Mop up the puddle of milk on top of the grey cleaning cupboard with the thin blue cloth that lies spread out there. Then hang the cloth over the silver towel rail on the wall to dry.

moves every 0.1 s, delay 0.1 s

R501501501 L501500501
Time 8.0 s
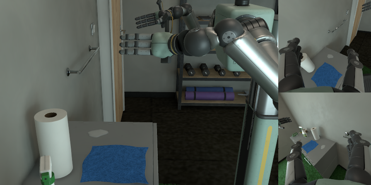C522 R509552633429516431432512573126t500425645i523574647m500574647r477574647e600599708 L503554481435522573576527560126t500576645i523426647m500426647r477426647e611582438

R502503501 L501502501
R502507500e499505501 L502507500e499505500
R501513500e498512502 L502514500e499513499
R501520500e498518502 L501520500e499519499
R501525501e500522500 L501524501e500522500
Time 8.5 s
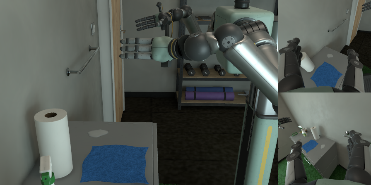C522 R509557633429516431432512573126t500425645i523574647m500574647r477574647e600602708 L503558481435522573576527560126t500576645i523426647m500426647r477426647e611585438

R501527501e502525498 L501527501e501523501
R502524501e501522499 L502524501e500521500
R502522501e499520501 L502522501e500520500
R502521500e499518502 L501520500e499519499
R501521500e499518502 L501520500e499519499
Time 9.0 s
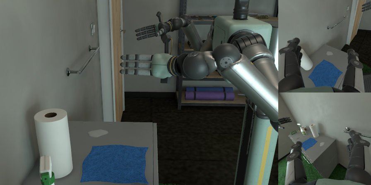C522 R509570633429516431432512573126t500425645i523574647m500574647r477574647e600615707 L503571481435522573576527559126t500576645i523426647m500426647r477426647e611597438

R501523501e499520501 L501523501e499521500
R501522501e499520501 L501522501e499521500
R501520501e499518501 L501520500e499518499
R501520500e499518501 L502520500e500518499
R502521500e499519501 L502520501e500519499
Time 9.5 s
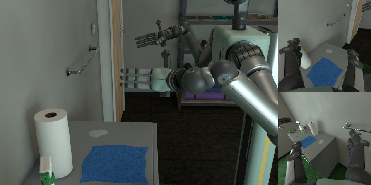C522 R508581633429516431432512573126t500425645i523574647m500574647r477574647e600626707 L503583481435522573576527559126t500576645i523426647m500426647r477426647e611609438

R502521500e499519501 L501521501e499520499
R501519501e498517503 L501518500e498518499
R501513501e496512505 L501513500e497514498
R501507501e497505504
hold
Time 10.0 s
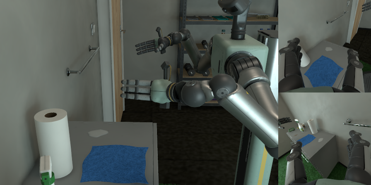C522 R509590633429516431433512573126t500425645i523574647m500574647r477574647e600636708 L503592481435522573576527560126t500576645i523426647m500426647r477426647e611619438

hold
hold
hold
hold
Ri500504499r500504499
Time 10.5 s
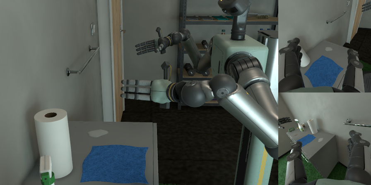C522 R509590633429516431432512573126t500425645i523574647m500574647r477574647e600636708 L503591481435522573576527559126t500576645i523426647m500426647r477426647e610619438

Ri500512494r500512494
Ri500518490r500518490
Ri500518490r500518490
Ri500514491r500514491
Ri500512491r500512491
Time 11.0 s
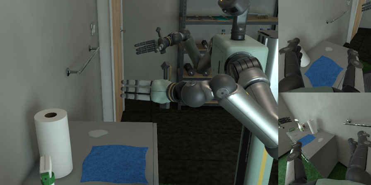C522 R509590633429516431432512573126t500425645i523593637m500574647r477593637e600636708 L503591481435522573576527559126t500576645i523426647m500426647r477426647e610619438

Ri500505495r500505495
hold
R502501500499500500500i500504496r500504496
R502501500493501494500i500502498r500502498
R501501501485503486500
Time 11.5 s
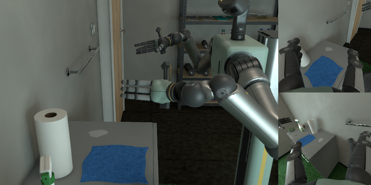C522 R509590633429515431433514573126t500424645i523597634m500574647r477597634e600637708 L503591481435522573576527559126t500576645i523426647m500426647r477426647e610619438

R501500501476505478500
R501500500469507472500i500504497r500504497
R501501500465507469500
R501501501462508466500
R501501501461508464500i500504496r500504496
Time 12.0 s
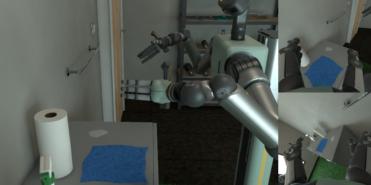C522 R509590633429515431464576554126t500424645i523598633m500574647r477598633e599637708 L503591481435522573576527559126t500576645i523426647m500426647r477426647e610619438

R502501500461508464500i500504496r500504496
R502501500460508464500
R501501501460509464500
R501501501460509464500
R501501501460508464500
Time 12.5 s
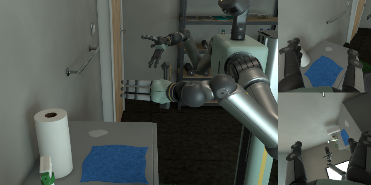C522 R509590633429516432533594487126t500424645i523599633m500574647r477599633e598638707 L503591481435522573576527559126t500576645i523426647m500426647r477426647e610619438

R501500501460508464500
R501501500460508464500
R502501500462508465500
R502501500462508465500
R501500501465507469500
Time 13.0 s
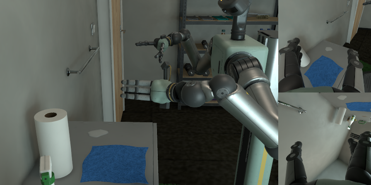C522 R509590633429516432570523432126t500424645i523599633m500574647r477599633e598638707 L503591481435522573576527559126t500576645i523426647m500426647r477426647e610619438

R501501501469506473500e495502498
R501501501473505476500
R501501500478505480500t500501500m500499500
R498502494485504484500m500498501e490495502
R494504485492502487500t500507503i500502498m500489504r500502498e477491502
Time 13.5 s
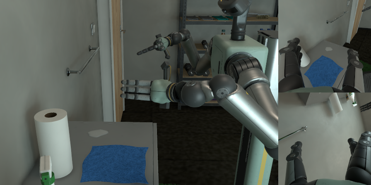C522 R508590633429516432557456431126t500425645i523599633m500573647r477599633e596639706 L503591481435522573576527559126t500576645i523426647m500426647r477426647e610619438

R489506476495502487500t500502500i500504496m500498500r500504496e469483505
R486508469494503484500t500504500m500498499e464473508
R485508467494503483500
R485508466494503482500t500503499m500499499
R485509466493503482500t500503499m500497499e456469496
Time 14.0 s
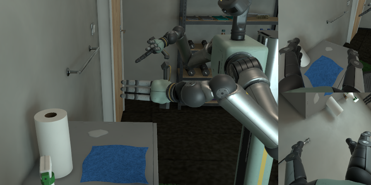C522 R501594618432529433537435434120t500430646i523598633m500568647r477598633e580629708 L503591481435523573576527560126t500576645i523426647m500426647r477426647e610619438

R485509465493503482500t500504499m500496499e458470493
R484509466493502482500m500496500e460471489
R484508466493503482500t500504500m500495500e461473486
R485509465494503482500t500506500m500495500e462474483
R486510465494503482500t500504500m500495500e464475479
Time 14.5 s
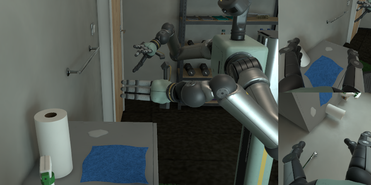C522 R493598599440543433508420441109t500435645i523598633m500562647r477598633e558614703 L503591481435522573576527560126t500576645i523426647m500426647r477426647e610619438

R487511465494504482500t500506500m500495500e466480475
R489511465494505482500t500507500m500495500e468481473
R491512465495505482500t500509500m500495500e471483473
R492513465495506483500t500508500m500495500e474482473
R493514465495506483500t500507500m500495500e476485471
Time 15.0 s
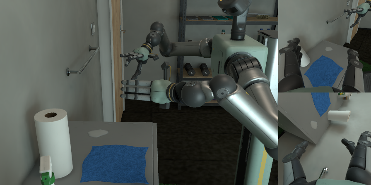C522 R487605579451556433474417450092t500445645i523598633m500555647r477598633e541603689 L503591481435522573576527560126t500576645i523426647m500426647r477426647e611619438

R495515465496507483500t500506500m500495500e477488469
R496516464496507483500t500507500m500495500e478490465
R498516464497508483500t500506500m500495500e480490465
R501518464498508482500t500506500m500495500e482489465
R503518465498509483500t500506500m500495500e485484467
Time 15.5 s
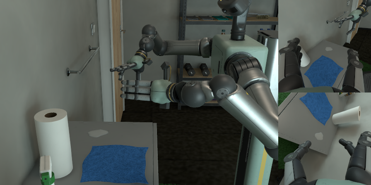C522 R484613559462566435442429460077t500453645i523598633m500548647r477598633e529596672 L503591481435522573576527560126t500576645i523426647m500426647r477426647e611619438

R505520464499509483500t500506500m500495500e486487464
R506521464500510484500m500495500e487493459
R507521464500510484500t500500499m500495500
R508521465500510484500t500502500m500496500
R508522464500510484500t500505499i500503497m500491499r500503497
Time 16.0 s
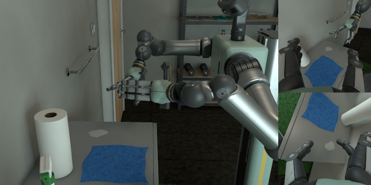C522 R487624539474577441417452474064t500458645i523598633m500541647r477598633e523592651 L503591481435522573576527560126t500576645i523426647m500426647r477426647e610620438

R508522465501510484500t500501500i500505496m500499500r500505496
R508523465501511484500t500501500i500502498m500500501r500502498
R508524466502512485500t500499500i500503498m500502500r500503498
R507525467503512486500i500504496m500501500r500504496
R507526468504513487500i500504496r500504496
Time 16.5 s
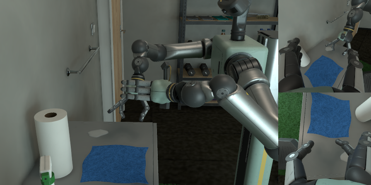C522 R492637520487585448402480492060t500460645i523599633m500538647r477599633e522593627 L503591481435522573576527560126t500576645i523426647m500426647r477426647e610619438

R506526472505514489500i500503497r500503497
R505526475506514490500
R503520482505510493500
R503513489503507496500
R502506496501504498500
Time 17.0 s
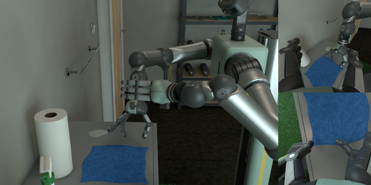C522 R494650506493591459401498513060t500460645i523602629m500538647r477602629e528593603 L503591481435522573576527560126t500576645i523426647m500426647r477426647e610619438

hold
R501501501
hold
hold
hold
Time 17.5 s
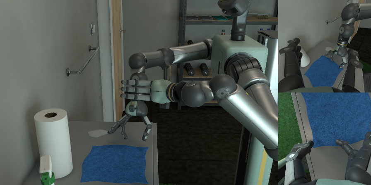C522 R494651506493591460401499515060t500460645i523602629m500538647r477602629e530593600 L503591481435522573576527559126t500576645i523426647m500426647r477426647e610619438

hold
R502500503
hold
hold
hold
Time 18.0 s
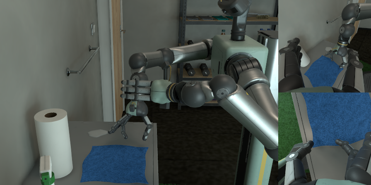C522 R495651506493591460401499515060t500460645i523602629m500538647r477602629e529593601 L503591481435522573576527559126t500576645i523426647m500426647r477426647e610619438

R501508501
R500516501500500501500
R499520501
R500518500500500501500
R501515501
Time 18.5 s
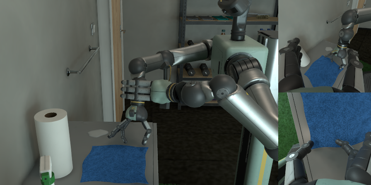C522 R494657506492591460401498515060t500460645i523602629m500538647r477602629e529596601 L503591481435522573576527559126t500576645i523426647m500426647r477426647e610619438

R501511501
R501510501
R501510501e501500499
R501509501
R500508502
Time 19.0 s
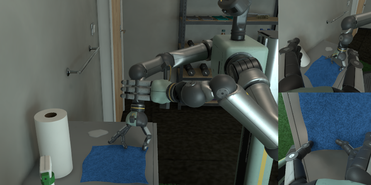C522 R494663506492591460401498515061t500460645i523602629m500538647r477602629e530599601 L503591481435522573576527559126t500576645i523426647m500426647r477426647e610619438

hold
Rt500500501
hold
hold
Rt500502501m500498501
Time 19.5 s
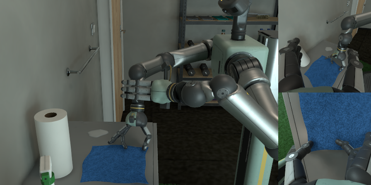C522 R494663506493591459401499515060t500460644i523602629m500538646r477602629e530599601 L503591481435522573576527559126t500576645i523426647m500426647r477426647e610619438

R501508501t500503500m500495500
Rt500510499i500496504m500485498r500496504
Rt500516498i500494505m500476495r500494505
Rt500522496m500471492
R499507502501501502500t500522496i500494505m500478493r500494505
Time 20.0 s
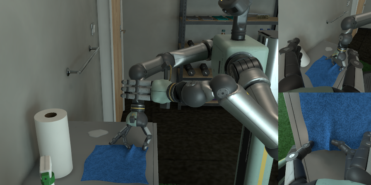C522 R495663506494591459401500514040t500463644i523598633m500522644r477598633e530599601 L503591481435522573576527559126t500576645i523426647m500426647r477426647e610619438

Rt500517498i500494505m500492499r500494505 L500501501
Rt500510500i500493505m500501503r500493505
Rt500504501m500505504r500494504
Rt500500502i500500499m500508504r500498501
Rt500495502i500509493m500512503r500506496
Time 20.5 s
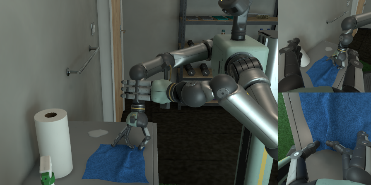C522 R494663505492591460401498515014t500479642i523589639m500511643r477593637e530599601 L503591481435522573576527559126t500576645i523426647m500426647r477426647e610619438

Rt500492502i500512491m500515503r500510492
Rt500491503i500510492m500514503
Rt500491503i500506495m500513503
Rt500490503m500512502
Rt500490503m500511502
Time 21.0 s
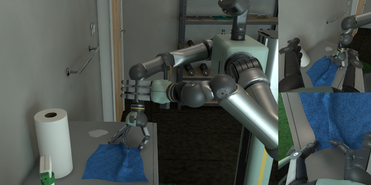C522 R494663506492591459401498515030t500476643i523602630m500524646r477602630e530599601 L503591481435522573576527559126t500576645i523426647m500426647r477426647e610619438

Rt500495502m500504501
Rt500500501i500498502m500494500r500499500
R502508501t500506499i500496504m500485497r500497503
Rt500511497i500494505m500477493r500494505
Ri500493506m500482495r500494505
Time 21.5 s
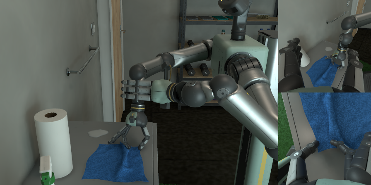C522 R494663506492591459401498515025t500477643i523601631m500520645r477601631e530599601 L503591481435522573576527559126t500576645i523426647m500426647r477426647e610619438

Rt500512497i500494505m500485495r500494505
Rt500495503i500505496m500511505r500505495
Rm500511506r500507494
R499505503t500493505
Rt500498503
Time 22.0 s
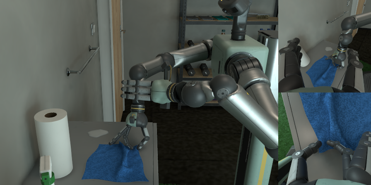C522 R494663506492591459401498515013t500483642i523600632m500514645r477601631e530599601 L503591481435522573576527559126t500576645i523426647m500426647r477426647e610619438

Rt500500501i500501499m500495499r500499501
R501507502t500506499i500498502m500485495r500494505
Rt500511496i500494505m500477489
Rt500516494i500493506m500475486r500494505
Rt500514495i500492506m500484492r500494505
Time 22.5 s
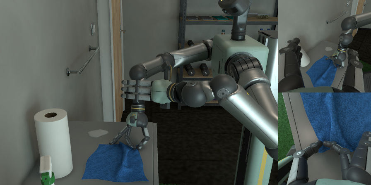C522 R494663505492591459401498515000t500486641i523598634m500501640r477597633e530599601 L503591481435522573576527560126t500576645i523426647m500426647r477426647e610619438

Rt500510497i500494505m500490496r500493505
Rt500512496i500496503m500488494r500493505
Rt500515494m500484491
Rt500517493i500499501m500482489r500494504
Rt500518492m500480488r500494504
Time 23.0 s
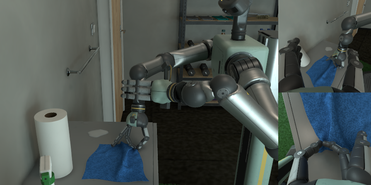C522 R494663505492591460401498515000t500487642i523590639m500501641r477592638e530599601 L503591481435522573576527559126t500576645i523426647m500426647r477426647e610619438

Rm500479487
Rt500518492
hold
Rm500479487
Rt500519491
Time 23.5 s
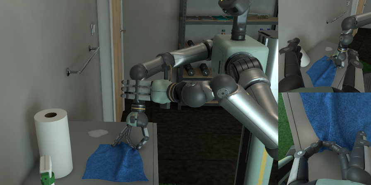C522 R494663506492591460401498515000t500487642i523589640m500501641r477591639e530599601 L503591481435522573576527559126t500576645i523426647m500426647r477426647e610619438

R499506502
R499499502m500478486
R499491502
R499483501t500514494i500503498m500486492r500501499
R497478502t500504499i500506495m500501500r500509494
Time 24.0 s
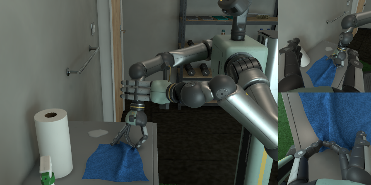C522 R493661506492591460401498515000t500487643i523589640m500501642r477587641e530598601 L502592481435522573576527560126t500576645i523426647m500426647r477426647e610619438

R494480502499500500500t500494502i500512491m500516505r500513490
R491485502498500500500t500496502m500514505r500513490
R494492502t500492502i500510492m500515504
Rt500491501i500507494m500511501
R501500501t500489500i500504496m500511500
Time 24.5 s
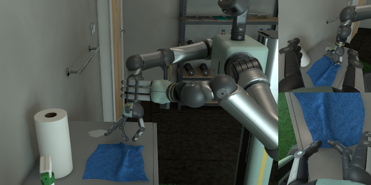C522 R490652506492591459401498515015t500483645i523600632m500516647r477602630e529593600 L503591481435522573576527560126t500576645i523426647m500426647r477426647e610619438

R501501501500500501500t500488500m500511500
Rt500488500m500512500
Rt500487500m500512500
Rt500488500m500511500
hold
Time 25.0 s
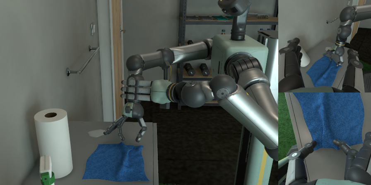C522 R490653506491591459401497515048t500467645i523602629m500533647r477603629e529593601 L503591481435522573576527559126t500576645i523426647m500426647r477426647e610619438

hold
hold
hold
hold
hold
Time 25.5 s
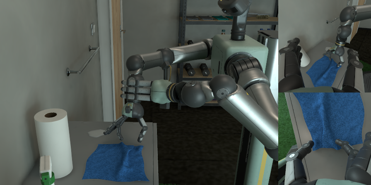C522 R490653506491591459401497515059t500461645i523603629m500538647r477603629e529593601 L503591481435522573576527559126t500576645i523426647m500426647r477426647e610619438

R503507499500499499500t500504500m500496500
R504514497t500503500i500500501
R504517496499500498500t500511499i500497503m500483497r500498502
R503515498t500502500i500500501m500498500r500500499
R503512500t500505499m500493499r500499500
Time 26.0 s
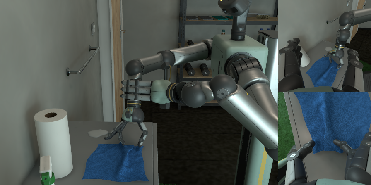C522 R491658504494591458401500515045t500466644i523601630m500529646r477602630e530595599 L503592481435522573576527560126t500576645i523426647m500426647r477426647e610619438

R502510501500499500500t500498500m500506501r500501499
R501509501r500504496
R501509501t500498501r500504496
R502509501r500504496
R502508501r500502498
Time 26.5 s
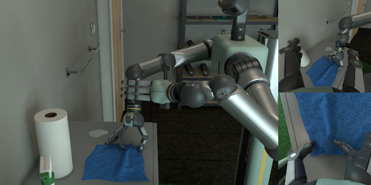C522 R491663504494591458401500514049t500466645i523602629m500532646r477600632e531598598 L503591481435522573576527559126t500576645i523426647m500426647r477426647e610619438

R501509501m500501501
hold
hold
Rt500500501m500500501r500504497
Rt500505500i500498502m500493500r500503498
